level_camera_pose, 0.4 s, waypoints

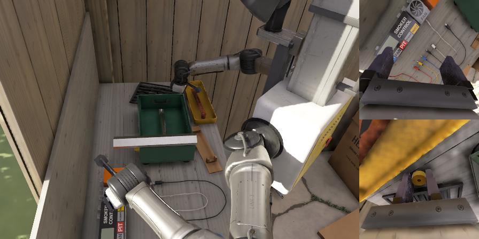R 58 941 1221, 0 100 0, -30 0 -95, 27. L -104 716 481, -14 89 44, 80 -16 58, 94. Base. Camera 965, 4 66 75, 100 -6 0
R515735555500600500470500405027 L474679370486589544580484558094 B500500500

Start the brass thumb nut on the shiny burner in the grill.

R514708554500600501480500402001
